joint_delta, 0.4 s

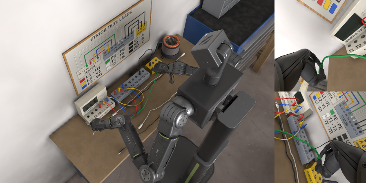R joints 1 26 -36 130 -10 -71 17, 429 -107 999, 33 -18 -93, 87 43 23, 1, tips 14 29 91, 15 49 92, 5 38 53, -9 35 47, -18 35 43. L joints -22 39 4 127 -15 -71 46, 408 424 1005, 17 42 -89, -85 -40 -35, 2, tips 15 -29 91, 15 -49 92, 5 -38 52, -9 -35 47, -18 -35 43. Torso joints 878. Base. Camera -180 704 2383, 37 -38 -85, -72 -70 1

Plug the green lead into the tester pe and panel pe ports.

R594433533432697485500499t504522484i505478483m500500500r500500500l500500500 L550449530519555521580498t503477483i505520484m500500500r500500500l500500500
